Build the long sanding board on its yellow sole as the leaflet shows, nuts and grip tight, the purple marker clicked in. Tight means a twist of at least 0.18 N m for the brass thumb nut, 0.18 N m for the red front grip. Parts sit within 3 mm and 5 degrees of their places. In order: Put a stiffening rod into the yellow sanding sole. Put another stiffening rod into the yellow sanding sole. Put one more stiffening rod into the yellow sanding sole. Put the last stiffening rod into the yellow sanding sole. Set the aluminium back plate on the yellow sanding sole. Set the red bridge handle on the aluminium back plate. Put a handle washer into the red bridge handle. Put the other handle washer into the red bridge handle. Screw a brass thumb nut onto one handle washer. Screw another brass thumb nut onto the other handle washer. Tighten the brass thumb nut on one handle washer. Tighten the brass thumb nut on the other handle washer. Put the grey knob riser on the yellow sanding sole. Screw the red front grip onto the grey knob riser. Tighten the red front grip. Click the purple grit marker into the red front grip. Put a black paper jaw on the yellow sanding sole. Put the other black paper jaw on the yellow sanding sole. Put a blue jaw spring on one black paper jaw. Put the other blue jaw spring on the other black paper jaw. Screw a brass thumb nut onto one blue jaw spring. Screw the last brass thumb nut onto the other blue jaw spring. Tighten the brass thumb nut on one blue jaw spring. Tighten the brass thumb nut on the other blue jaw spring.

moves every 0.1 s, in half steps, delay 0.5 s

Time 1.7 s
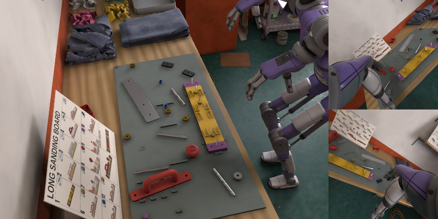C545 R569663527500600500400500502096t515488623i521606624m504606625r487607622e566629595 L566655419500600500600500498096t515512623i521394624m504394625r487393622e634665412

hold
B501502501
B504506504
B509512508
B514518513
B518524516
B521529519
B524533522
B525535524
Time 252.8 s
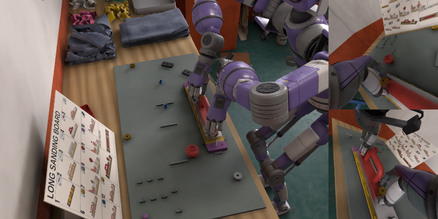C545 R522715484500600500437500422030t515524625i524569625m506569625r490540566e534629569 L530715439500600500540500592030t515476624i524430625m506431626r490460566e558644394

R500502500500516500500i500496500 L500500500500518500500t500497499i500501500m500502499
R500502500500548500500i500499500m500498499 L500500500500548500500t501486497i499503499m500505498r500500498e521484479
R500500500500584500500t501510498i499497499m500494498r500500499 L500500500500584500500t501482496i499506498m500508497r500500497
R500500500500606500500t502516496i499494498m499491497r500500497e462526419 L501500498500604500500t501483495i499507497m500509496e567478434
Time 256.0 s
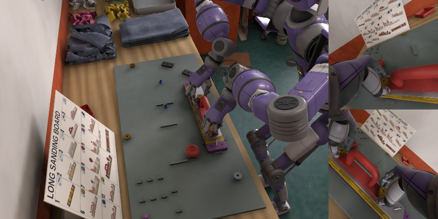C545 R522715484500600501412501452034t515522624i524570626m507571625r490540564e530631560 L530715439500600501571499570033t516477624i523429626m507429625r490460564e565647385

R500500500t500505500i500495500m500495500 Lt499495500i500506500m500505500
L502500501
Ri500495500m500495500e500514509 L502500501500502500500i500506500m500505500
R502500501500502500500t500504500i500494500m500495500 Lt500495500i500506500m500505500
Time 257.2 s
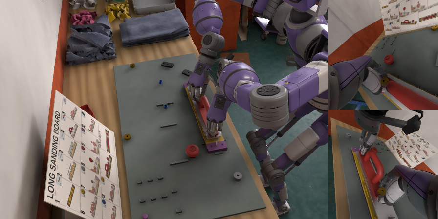C545 R522715484500600500436500423021t515526624i524562626m507563626r490540566e534632570 L530715439500600500540500591020t515471625i524437626m507436626r490460566e558645393

R498500499502612501500t503519494e468520393 L501500498500610500500t501482495i498511497m500508498
R500500500502612501500r500500497e476514394 L501500498500610500500t501480493i498512496m500508497r500500497
R500500500502610501500 L503500499500610500500t501479493
R500500500502602501500r500501497e494510418 L503500499503604499500m500508497r500499497e573478465
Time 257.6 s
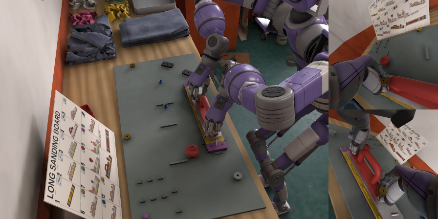C545 R522715484501600500417500444017t514530624i524562625m506562625r490540564e531635566 L530715439500600500565500576017t515470624i524437625m506437624r490460564e562643389

R499500502502588501500e499482429 L501500498503588499500m500509496
R500498500502548501500 L499498497502546501500
Rt506520494r500501498 L500498500502514501500i497513496r500499498
hold
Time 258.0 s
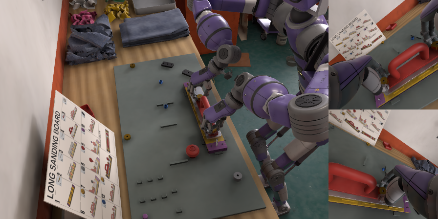C545 R522715484501600499402501522017t513530624i524561625m506562625r490540560e525640546 L530715439500600499600500506017t515470624i524438626m506438625r490460560e580639375

hold
Rt507520494r500501499 Lr500499499
hold
hold
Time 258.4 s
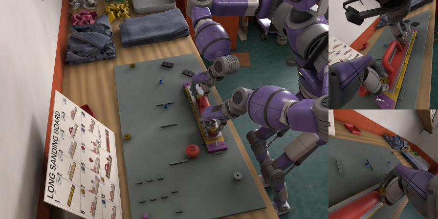C545 R522715484500600500430500572017t512530624i524560625m506563625r490541558e524640533 L531715439500600499587500450016t515469624i525438626m506437625r490459558e590634370

hold
R502500501500500500500t505512497i499494499m499494498 Lt501488497i498508498m500506498e504504495
R500500500500498500500t501502500i500499500m500499500 L502498501500498500500t500498500i500501500m500501500
R500500500500492500500t500499500i500501500m500501500 L502498501500492500500t500501500i500499500m500499500
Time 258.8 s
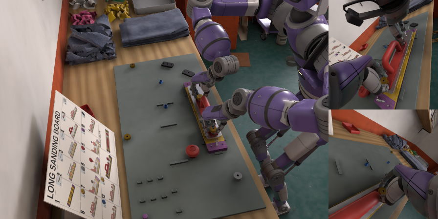C545 R522715484500600500431500572017t512530624i524560625m506563625r490542556e524640532 L531715439500600500586500450016t515469624i524438626m506437625r490458556e590634370

R500500500500480500500t500499500i500502500m500502500 L502500501500480500500t500501500i500499500m500499500
R500500500500446500500t500498500m500502500 L502500501499450497500t500502499i500498499m500498499
R500500500500412500500t500498500i500503500m500503500e504468554 L500500500499418497500t500502500i500498500m500498500
R501500503500392500500t501494500i500507500m500506500r500499503 L499500502500402500500t500506500i500492499m500494499r500501503
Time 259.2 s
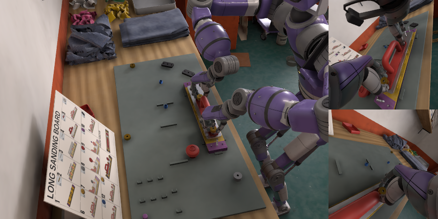C545 R522715484500600500430500572018t513529624i524561625m506563625r490543555e524640532 L531715439500600500587500450017t515470624i524437626m506437625r490457555e590634370

R501498503500390500500t502495500r500499505e516468591 L499500502499400502500i499493499m500494500r500501505e415510547
R500498500500388500500t502497500i500505500r500499505 L497498501499400502500i499496499m500496500r500501505
R500500500498388499500t502500500r500499506 L497500501497400501500r500501506e409510570
R502500501498386499500r500499505e538498610 L499502502498398499500m500501500r500501505
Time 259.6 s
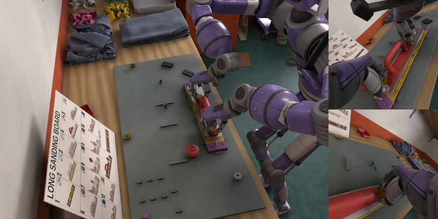C545 R522715484500600500413500549022t512527624i524563625m506565625r490543555e524638535 L531715439501600500597499474022t515472624i525435626m506434625r490457555e589637370

R500498500498396499500r500499505 L499500502498406499500r500501505
R497496501497432501500 L499498502498438499500
Ri500501500
hold
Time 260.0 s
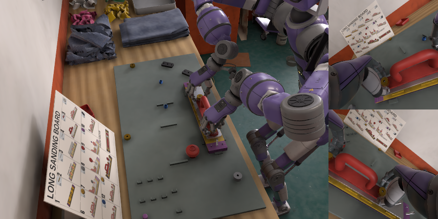C545 R522715484500600501404500472033t514522624i524570625m506571625r490542560e527632552 L531715439500600501590500544033t515477624i524428625m506428625r490458560e574641378

hold
L500500500500500500500
hold
Rt500505500i500495500m500495500 Lt500495500i500503500m500504500
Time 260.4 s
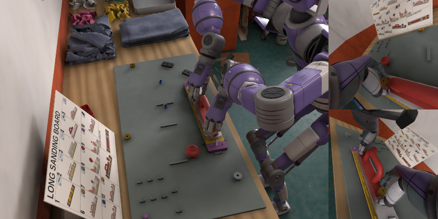C545 R522715484500600500437500423033t515523624i524570625m506571625r490540566e533630569 L530715439500600500554500584033t515477624i524429625m506429625r490460566e561645390

R501500498e499504502
R503500499i500495500m500495500e499512506 Li500503500m500505500
Rt500504500i499495500m500495500e500516509 L499502502t500496500i500503500m500505500
R500500500500502500500t500504500i500495500m500495500 L499502502500502500500t500496500i500503500
Rt500499500i500495500m500495500 Li500503500m500505500
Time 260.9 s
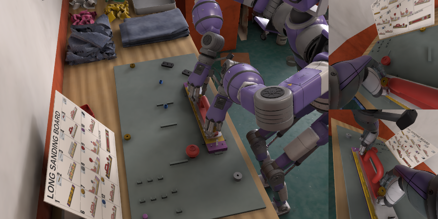C545 R522715484500600500436500423033t515523624i524571625m506571625r490540566e534630569 L530715439500600500553500585033t515477624i524429625m506429625r490460566e560645391

R500500500500506500500t500501500i500499500m500499500 L500498500500506500500t500501500i500503501m500499500
R500500500500512500500t501512497i499496498m500495497r500500499 L502500501500514500500i500503501m500499500
R500500500500526500500t502523493i498492497m500490495r500500497 L502500501500536500500i500504501
R500500500500544500500t504529489i498487495m499486493 L500500500500566500500t500499500i500502500m500501500e541484459
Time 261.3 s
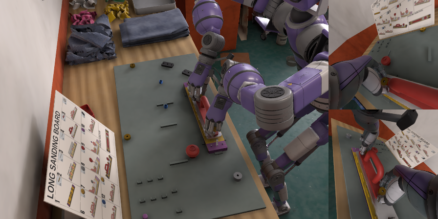C545 R522715484500600500436500423023t515527624i524565625m506565626r490540566e534632570 L530715439500600500553500584024t515472624i523432625m506434625r490460566e560645391

R498500499500556500500r500500497 L501500498500574500500t501488497i499506498m500506498r500500499
R498500499500560500500i498487496m499485494r500500497 L503500499500554500500t502478493i498511496m500511496r500500497
R497500501500554500500 L502502501500536500500t503471489i498514494m499514494
R497500501502542501500t507527489i497489496r500500497 L500500500500530500500t502474490i498515494r500500497
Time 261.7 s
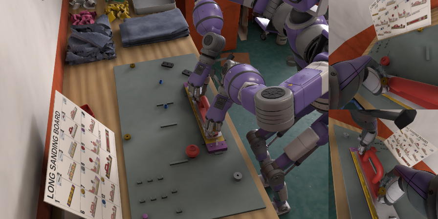C545 R522715484500600500433500426020t515528624i524562625m506563626r490540566e533633570 L530715439500600500558500582022t515472625i524435626m506435626r490460566e561644390

R497500501502534501500t508525491i497490496r500501497e488500464 L500500500502530501500t501477492i498514495m499511495r500500497e527492479
R499500502502530501500t509527490i497489496m499485493 L500500500502528501500t500482494i498511497m500508497
R499498502500530500500r500501497 L500498500500528500500t499482494r500500497
R497500501500528500500t510528489 L500500500500528500500r500500497
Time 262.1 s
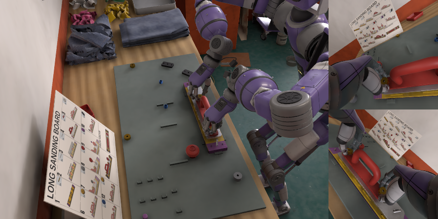C545 R522715484500600499411500455017t512530624i525560625m506563625r490540562e530637564 L531715439500600500587500550018t516469624i524437626m506437625r490460565e569642382

R499500502500528500500r500501498 L500500500500528500500
R499500502502530501500 L500500500500530500500r500499497
R499500502501530498500e494500469 L500500500500530500500
R499500502501530498500t511528489i497488495r500501500 L500500500500528500500
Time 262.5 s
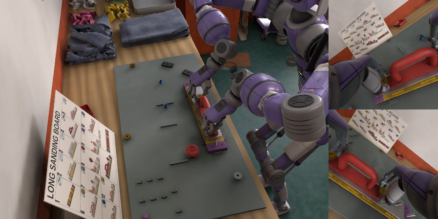C545 R522715484500600500402500480016t511530624i524560625m506563626r490541559e527638556 L531715439500600500595500530016t517469624i524437625m505438625r490459561e575641378

R499500502500530500500e495490467 L500500500500528500500t498482494r500499499e527494488
R500500500500528500500 L500500500501528498500
R500500500500528500500 L500500500503522499500
R499500502500530500500 L500500500502512501500t498480493i499512496m501509496r499499500
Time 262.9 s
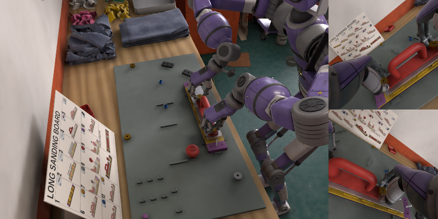C545 R522715484500600500400500501016t511530624i524560625m506562625r490542556e526640551 L531715439500600500600500509017t516469624i523437626m505437625r490459558e580641374

R499500502502524501500t512528489i497488496
Lt498478492i498513496m500510496
Lt499475490i497514495m499512495
Rt513528488 Lt499474490
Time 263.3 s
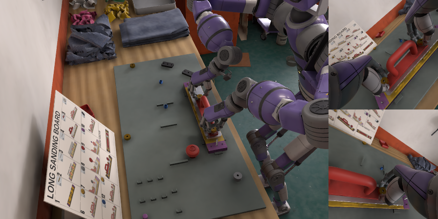C545 R522715484500600499402500522016t512530624i524560625m506562625r490543556e525639545 L531715439500600500599500488017t516469624i523437626m505437625r490458556e585640372

hold
Rt507515496i499494498m500492497 Lt500486496i499507498m500506498
Rt499500500i500499500m500499500 L500500500498498499500t501500500i501500500m501500500
R499500502500496500500t499499500i500501500m500501500 L500500500498494499500t500501500i500499500m500499500
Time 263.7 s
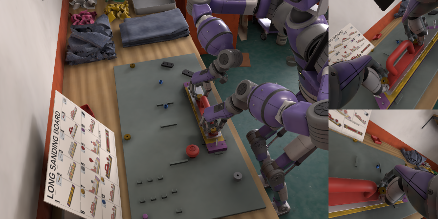C545 R522715484500600500407500536016t512530624i524560625m506562625r490543556e524641541 L531715439500600500599500483016t516469624i524437626m507437625r489457556e587640371

R500500500500490500500t500499500i500502500m500502500 L500500500500488500500t500502500i500498500m500498500
R502500501499464497500t501499500i500503500m500502500 L500500500500470500500t499502500i500498500m500498500e477500512
R500500500499426497500t501498500i500503500m500503500e513478563 L500500500500444500500t500502500i500497500m500497500
R500500500500398500500t501494500i499508500m500507500r500498504 L499500502500424500500t500506500i500493500m500494500r500501504
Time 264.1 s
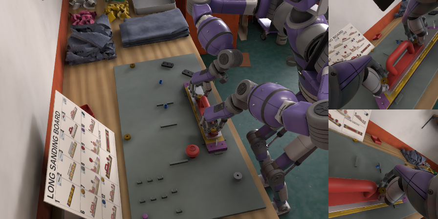C545 R522715484499600500407499536017t513530624i524561625m506563625r490543556e524641541 L531715439500600500599500484017t515469624i523437626m506437625r489457556e587640371

R500500500499388502500t502494500m500506500r500499505e532472603 L499502502500416500500t500505500i500495500m500495500r500501505e423510553
R502498501497408501500t502497500r500499505 L499502502500432500500r501501505
R502498501498454499500r500499505 L501500503498466499500r501501505
R501498498500486500500t501501500r500499505 Lr501501504
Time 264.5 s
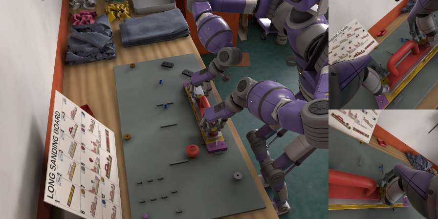C545 R522715484500600500402500518022t512527624i524563625m506565626r490543556e525640544 L531715439500600500600500500022t515472624i524434626m506434625r489457556e584640372

Rr500499504 L501500498r500501504
Li500501499
Rt501505500i500496500m500494499 Lt500495500i500507499m500505500
L498500499i500506500
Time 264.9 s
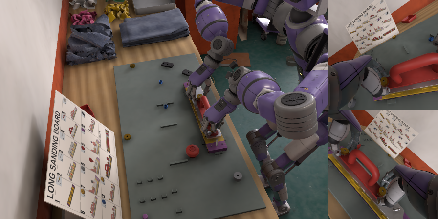C545 R522715484500600500412500452034t514522624i523571625m506571626r490542561e530635562 L530715439500600501587500549033t515477624i524429626m506429625r490458561e571642381

Ri500495500m500494500 Lm500505500
Rt500503500i500495500m500495500 Lt500496500i500504500m501505500
Rt500501500i500495500m500496500 L498500499t500496500i500506500m501505500
R500500500498502499500t500499500i500495500m500495500 L498500499500502500500i500506500m500505500
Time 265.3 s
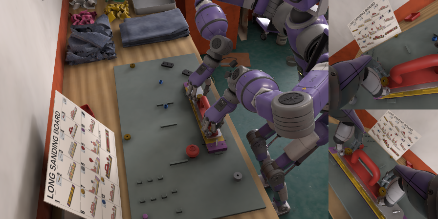C545 R522715484500600500413500450033t515523624i523571625m506571626r490541566e530635564 L531715439500600500587500550032t515477624i524429625m506429625r490459566e569642382

R500500500500504500500i500495500m500500499 L500500500500504500500t500496499i499503499m500502499
R500502500500506500500t500501500i500499500m500499500 L502500501500506500500t501484495i498506497m499506497r500500498
R500502500500512500500t501512497i499496498m500495497r500500499 L502500501500512500500t503474491i498511496m499510495r500500497
R500500500500522500500t502521494i499491496m500490496r500500497 L500500500500522500500t503472489i498513495m499512494
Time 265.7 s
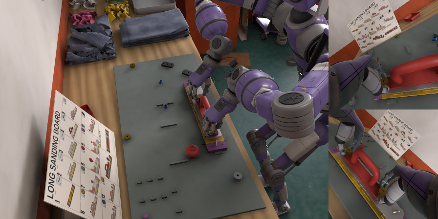C545 R522715484500600500413500450022t515527624i523565625m506564625r490541566e530635564 L530715439500600500587500550021t515472624i524435626m506436626r490459566e569642382

R500500500500526500500m500490496 L500500500502528501500i498515495m500513494r500500497
R500500500500528500500i499491497r500500497 L498500499502528501500t502473490r500500497e526492481
R500498500500528500500r500500497 L498498499500528500500
R500498500500528500500m499490496 L500498500500528500500r500500497
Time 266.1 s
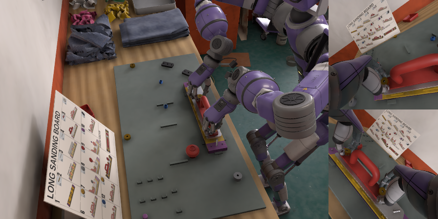C545 R522715484500600500412500453021t515526624i524562626m506563625r490541566e530635563 L530715439500600500588500547018t515471624i524437625m506438625r490459565e570642381

R500500500500528500500t505520494m499489495r500500497e491500472 L500500500500528500500
R500500500500530500500t506522493i498490497m499487495r500501497 L500500500500530500500
R499498502502530501500t508525491i498490496m499486494 L499500502500528500500t499473489m499511495r500499498
R499498502502528501500t509526490i497489496m499485493r500501497 L499500502502528501500
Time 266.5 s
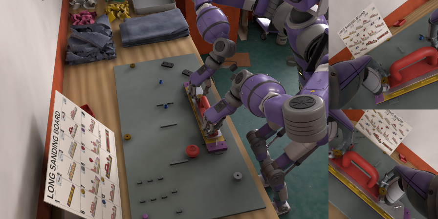C545 R522715484500600500404500471017t513529624i524560625m507562625r490541562e528637560 L530715439500600500596500529016t517470624i524438625m506439624r490459561e575641378

R499500502500528500500t510526490r500501498 L500498500502528501500
R499500502500530500500t511526491 L500498500500528500500t497473490m500511496r500499499e521492488
R499498502500524500500t513526490r500501499 L500500500500522500500
L500500500500512500500
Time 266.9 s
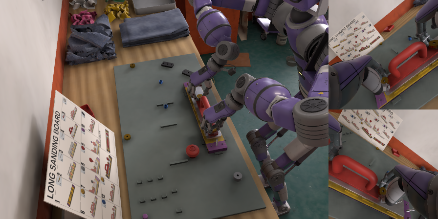C545 R522715484500600499400500491017t511529624i524559624m507562625r490541559e527637554 L530715438500600500600500509016t518469624i524437625m506439624r490459558e580641374

Rt514527490
hold
Rt515527490m498484492 Lt496473489r500499499
hold
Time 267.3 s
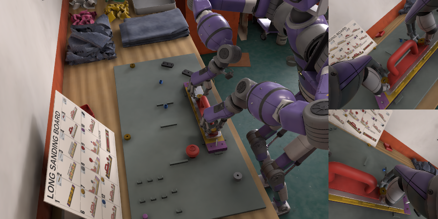C545 R522715484500600500401500511016t509530623i524559624m508563625r490542556e525639548 L530715439500600500599500489016t518469624i524437626m506439625r490458557e585640372

Rt516527489
hold
Lt495474489
L500502500
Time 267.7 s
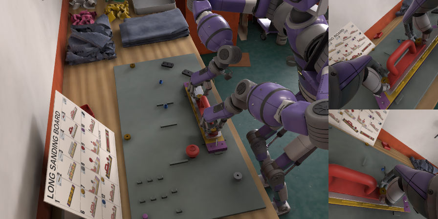C545 R522715484500600500401500514016t510530623i524559624m508563625r490543556e525640547 L530715438500600500599500486016t518469624i524437626m506439625r490457556e586640371

Rt515528489
hold
R500500500t512521493i498491497m498488494 Lt496480493i498511496m500508496
Rt504507498i499497499m499496498 Lt498493498i499504499m500503499
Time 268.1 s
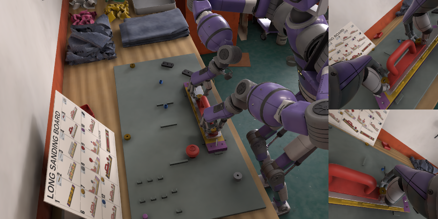C545 R522715484500600500401500513017t512529624i524560625m508562625r490543556e525640547 L530715439500600500599500486016t518469624i524437626m506439625r490457556e586640371

R500500500501500498500t500499500i500501500m500501500 L500500500500498500500t500501500i500499500m500499500
R500500500501494498500t500499500m501501500e502488501 L500500500500492500500t500501500i500499500m500499500
R500500500500482500500t501498500i500502500m501502500e504486511 L499502502500482500500t499501500i500498500m500498500
R500500500500454500500t501498500i500502500m500502500 L501502503500454500500t499502500i500498500m500498500e459502523
R499500502500424500500t501495500i500507500m500506500r500499502 L501500503500426500500t499505500i500495500m500493500r500501502
R499498502500410500500t502495500i500508500m499506500r500499505e527484589 L498498504500412500500t499507500i499494500m500491500r500501505
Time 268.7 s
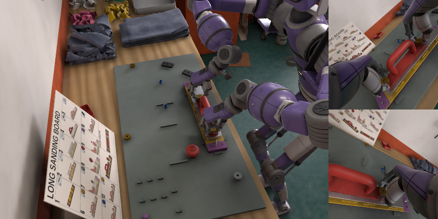C545 R522715484500600500401500513018t511529624i524560625m507563625r490543556e525640547 L530715439500600500599500486017t517470624i524437626m506439625r490457556e586640371

R502500501498412499500t502497500r500499505 L500500504500412500500t499504500m500493500r500501505
R500498500497442501500t502500501m499502500r500499505e522486552 L501500503497442501500t499502500i499498500m500497500r500501505
Rt502501501r500499505 L500500500497476501500t499500500r500501505
R501498498500496500500r500499505 Lr500501504
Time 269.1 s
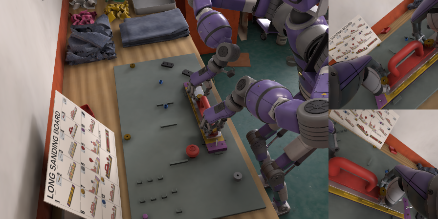C545 R522715484500600500401500490023t512526624i524563625m508566625r490543556e526638551 L530715438500600500599500511022t517472624i525434626m506436625r490457556e582641373

Lr500501504
R500500500 Lm501501500r500501502
hold
hold
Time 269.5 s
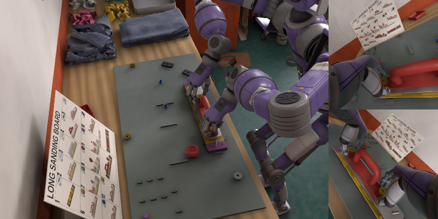C545 R521715484500600500418500443033t514522624i524570625m507571625r490541562e531635566 L530715439499600500583500556034t516478624i524429626m506428625r490458561e568643383

R500500500t500506500i500497501m500495500 L500500500t500495500i500506500m500505500
hold
Rt500506500i500496500m500495500 Lt500495500i500506500m500505500
Rt500501500i500494500m500495500 Lt500496500i500507500m500505500
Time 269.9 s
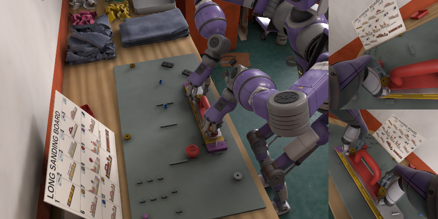C545 R522715484500600500418500443033t515523625i524570625m507571625r490540566e531634566 L530715439500600500582500557033t515478624i523429626m506429625r490460566e567643384

R500500500500502500500i500494500m500495500 L500500500501502498500t500496500i500506500m500505500
Ri500495500m500495500 Lt500496500i500502499m500505500
R500500500500504500500i499494500m500497500 L502500501500506500500t500494498i499505498m500503498
R500500500500510500500t500503499i499498499m500499499 L501502503500510500500t501484495i499509497m499507497r500500497
R502500501500518500500t501514496i499494498m499495497r500500499 L502500501500518500500t502476491i498514495m499511494
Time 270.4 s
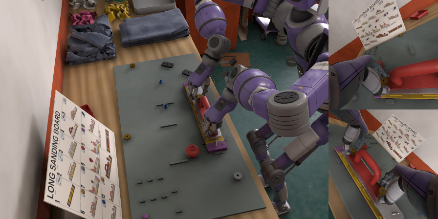C545 R522715484500600500418500443025t515527625i524567626m507566625r490540566e531634566 L530715439500600500582500557024t515473624i523434626m507434625r490460566e567643384

R502500501500524500500t502522493i498491496m499491495r500500497 L500500500500524500500t502480493i498513496m499510496r500500497
R500500500500528500500t503522494i498490497m499490496 L500500500500528500500t501483494i498511496m500509496r500500497
R499500502500528500500t504520494m499489496r500500497 L500498500500528500500m500508497
R497500501500528500500t506523493i498489496m499488495r500500497 L500500500500528500500t499481494i498512496r500500497
